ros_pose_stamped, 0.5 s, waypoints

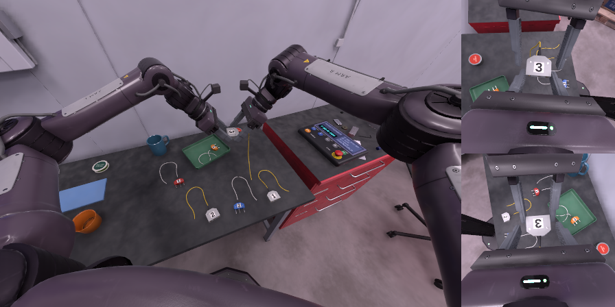R 573 91 274, -23 58 -78, 93 38 1, 72. L 562 122 268, 21 -62 -76, -93 -37 4, 49. Camera 135 18 639, 66 14 -74, 21 -98 0
right_pose: {position: {x: 0.5732, y: 0.0915, z: 0.2740}, orientation: {x: -0.527, y: -0.784, z: -0.185, w: 0.271}}
right_gripper: {position: 0.0721}
left_pose: {position: {x: 0.5622, y: 0.1219, z: 0.2677}, orientation: {x: 0.780, y: -0.522, z: 0.275, w: 0.211}}
left_gripper: {position: 0.0495}

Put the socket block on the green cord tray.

right_pose: {position: {x: 0.5842, y: 0.0632, z: 0.2920}, orientation: {x: -0.526, y: -0.784, z: -0.186, w: 0.270}}
left_pose: {position: {x: 0.5659, y: 0.1325, z: 0.2679}, orientation: {x: 0.785, y: -0.516, z: 0.273, w: 0.206}}
left_gripper: {position: 0.0395}
